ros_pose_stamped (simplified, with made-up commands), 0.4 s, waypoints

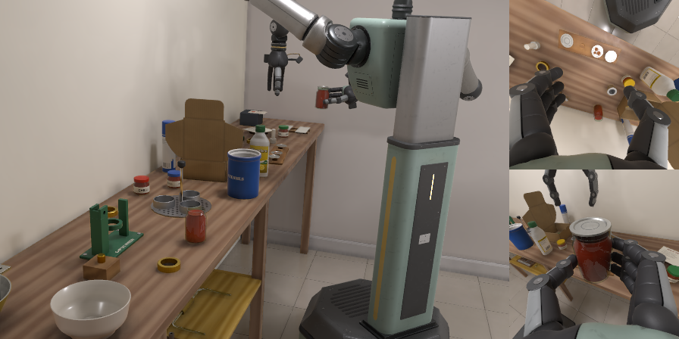R 454 -7 225, 30 93 -20, 95 -31 0, 47, tips 0 -33 144, 23 32 147, 0 32 147, -23 32 147. L 471 211 273, 0 1 -100, -90 43 1, 93, tips 0 56 145, 23 -54 147, 0 -55 147, -23 -54 147. Base. Camera -1345 1270 590, 84 -45 -29, -46 -89 4
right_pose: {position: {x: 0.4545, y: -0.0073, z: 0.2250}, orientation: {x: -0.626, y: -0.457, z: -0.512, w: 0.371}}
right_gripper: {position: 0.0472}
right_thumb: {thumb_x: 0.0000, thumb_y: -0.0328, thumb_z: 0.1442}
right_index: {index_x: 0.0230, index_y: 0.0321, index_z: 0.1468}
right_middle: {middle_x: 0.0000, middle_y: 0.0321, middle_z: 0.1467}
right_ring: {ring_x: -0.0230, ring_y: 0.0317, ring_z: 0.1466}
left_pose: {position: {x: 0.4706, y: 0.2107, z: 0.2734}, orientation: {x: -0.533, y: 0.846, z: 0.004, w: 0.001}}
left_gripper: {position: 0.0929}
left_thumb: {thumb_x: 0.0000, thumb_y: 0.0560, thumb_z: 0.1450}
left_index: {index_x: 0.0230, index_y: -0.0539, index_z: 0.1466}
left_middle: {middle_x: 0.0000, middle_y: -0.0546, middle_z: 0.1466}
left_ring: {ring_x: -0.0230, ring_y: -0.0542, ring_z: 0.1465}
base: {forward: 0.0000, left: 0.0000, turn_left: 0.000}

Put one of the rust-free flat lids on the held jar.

right_pose: {position: {x: 0.4534, y: -0.0068, z: 0.2256}, orientation: {x: -0.624, y: -0.459, z: -0.512, w: 0.371}}
right_gripper: {position: 0.0323}
right_thumb: {thumb_x: 0.0000, thumb_y: -0.0010, thumb_z: 0.1328}
right_index: {index_x: 0.0230, index_y: 0.0136, index_z: 0.1424}
right_middle: {middle_x: 0.0000, middle_y: 0.0126, middle_z: 0.1416}
right_ring: {ring_x: -0.0230, ring_y: 0.0136, ring_z: 0.1423}
left_pose: {position: {x: 0.4705, y: 0.2109, z: 0.2741}, orientation: {x: -0.533, y: 0.846, z: 0.003, w: 0.001}}
left_thumb: {thumb_x: 0.0000, thumb_y: 0.0562, thumb_z: 0.1449}
left_index: {index_x: 0.0230, index_y: -0.0529, index_z: 0.1467}
left_middle: {middle_x: 0.0000, middle_y: -0.0547, middle_z: 0.1470}
left_ring: {ring_x: -0.0230, ring_y: -0.0550, ring_z: 0.1465}
base: {forward: -0.0632, left: 0.0576, turn_left: 0.004}
